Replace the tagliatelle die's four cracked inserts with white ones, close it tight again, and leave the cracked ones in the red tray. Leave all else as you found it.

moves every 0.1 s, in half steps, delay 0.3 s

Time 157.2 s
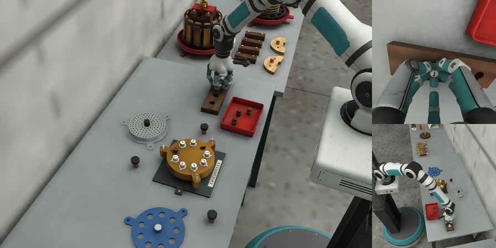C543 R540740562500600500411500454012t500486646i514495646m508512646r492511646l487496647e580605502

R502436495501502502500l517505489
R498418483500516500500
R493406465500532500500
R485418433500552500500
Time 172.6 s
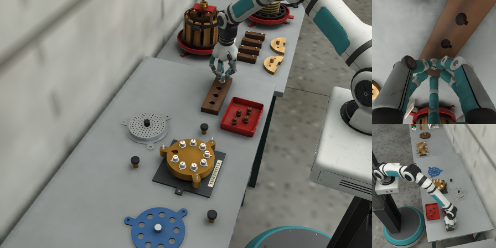C543 R544736574500600500429500570024t500480647i519494647m512516646r488516646l481494647e584608506

Rt500504500i495502500m496495500r503496500l505502500
Rt500502499i497501499m498498499r501498499l503501499
Rt500506495i491503494m495493495r506492494l509503494
Rt500511492i485505489m491488490r510487489l515505489
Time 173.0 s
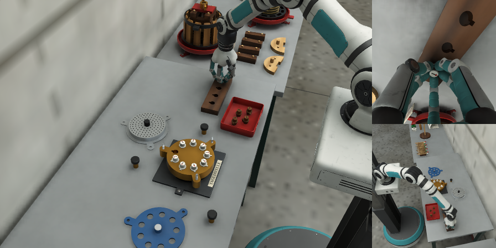C543 R544740574500600500429500570015t500486647i514495647m509513647r491513647l486495647e583610507

Rt500513493i483505489m490487490r511485489l517505489
Rt500512494m491488491r510486490l516505490
Rt500511494
hold
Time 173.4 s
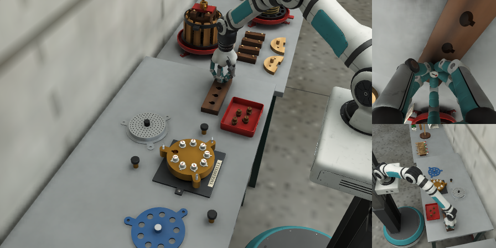C543 R544740574500600500429500570012t500487646i513496646m508511646r492511646l487496646e583611507

R503496496
hold
hold
hold
R501484497
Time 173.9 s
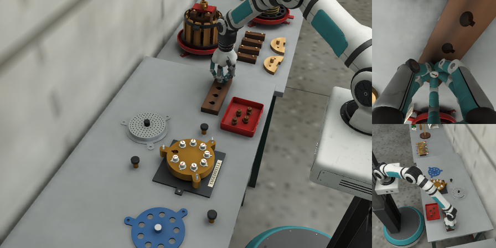C543 R544740573500600500429500570012t500487646i513496646m508511646r492511646l487496646e583610507

R501468497
R502452499
R501438497
R496420484
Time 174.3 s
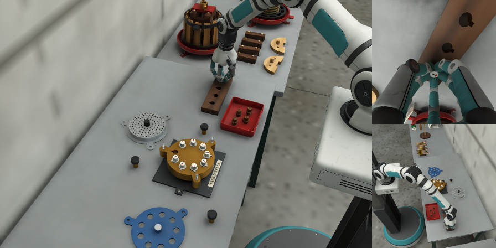C543 R544737573500600500429500570012t500487646i513496646m508511646r492511646l487496646e584608506

R488408468
R476416440i483503489
R465438415
R457466396
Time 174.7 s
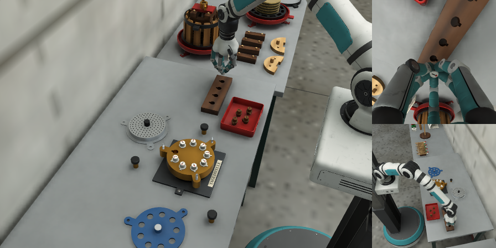C543 R543721571500600500429500570012t500487646i513496646m508511646r492511646l487496646e586597501

R455486388
R453496384
R453498384
R453500384
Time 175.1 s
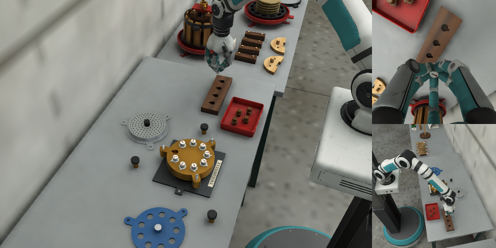C543 R534713550500600501429500570012t500487646i513496646m508511645r492511646l487496646e583584489

R453498384
R452498385
R452498385
R454498386
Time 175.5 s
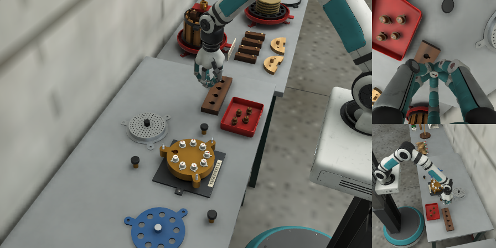C543 R523713525500600501429500570012t500487646i513496646m508511645r492511646l487496646e578579477

R454498386
R454498386
R454500386
R452500387
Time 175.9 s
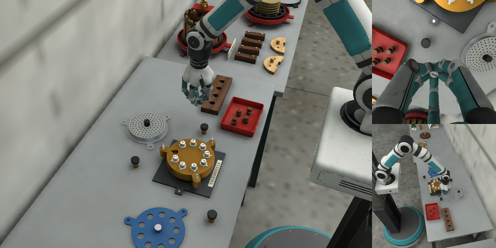C543 R512713500500600501429500570012t500487646i513496646m508511645r492511646l487496646e573576465

R453502389
R460512401
R468526417
R480540449
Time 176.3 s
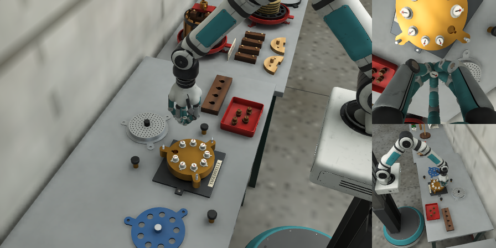C543 R502713476500600501429500570012t500487646i513496646m508511645r492511646l487496646e568576454

R493550479
R500546496
R503532501t500512493i483503490m491489492l516504490
R503516501
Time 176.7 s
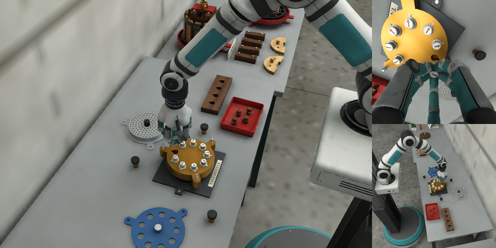C543 R496721463501600501429500570012t500487646i513496646m508511645r492511646l487496646e561581449

hold
R503498501
hold
hold
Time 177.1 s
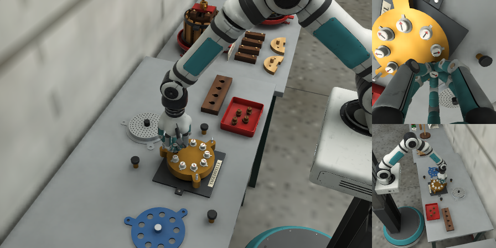C543 R496726463500600500429500570012t500487646i513496646m508511646r492511646l487496646e559584450

hold
R504498503
R503498505
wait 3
R504500500
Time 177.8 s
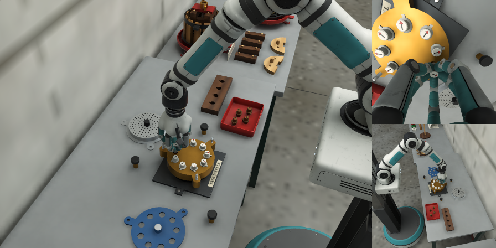C543 R496726464500600500429500570012t500487646i513496646m508511646r492511646l487496646e559584450

R504502500
R504506500
R503508501
R503508501
R503508501
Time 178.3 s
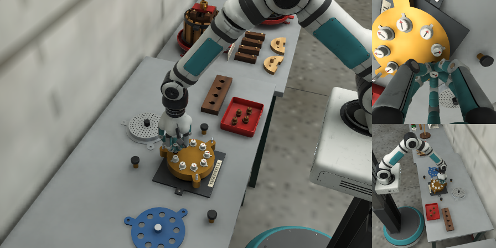C543 R497727464500600500429500570012t500487646i513496646m508511646r492511646l487496646e559585450

R503510501
R503510501
R503510501
R503510501
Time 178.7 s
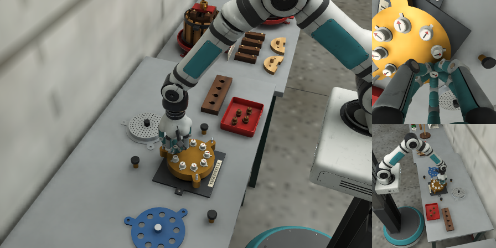C543 R497730464500600500429500570012t500487646i513496646m508511646r492511646l487496646e558586450

R503508501
R503508501500502500500m492490493r510486489l516503490
hold
hold
